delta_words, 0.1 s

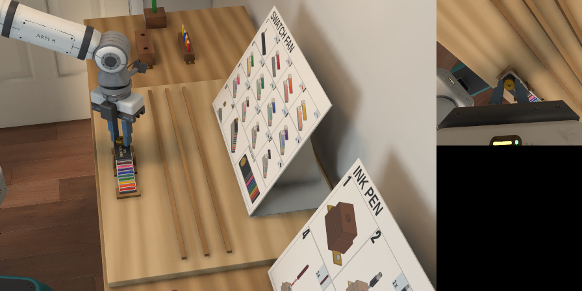R -221 938 1234, 0 100 0, 89 0 -46, 24. Camera 1003, 0 61 79, 100 0 0

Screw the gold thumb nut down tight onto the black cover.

R right 0 cw 27 close 6
